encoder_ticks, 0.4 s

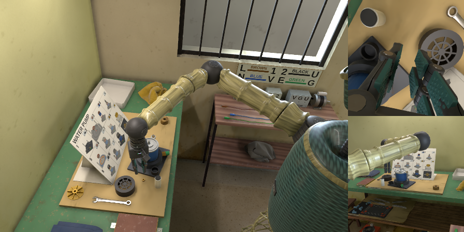R joints 101 29 78 96 100 82 -55, 761 -18 126, -2 2 -100, 86 50 -1, 23. Torso joints 627. Base. Camera 474 679 1065, 16 -75 -65, -97 -24 5
3194,2377,2936,3142,3186,2979,1425,23,627,0,0,2048

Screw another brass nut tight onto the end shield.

3146,2386,2917,3175,3148,2929,1366,23,628,0,0,2048
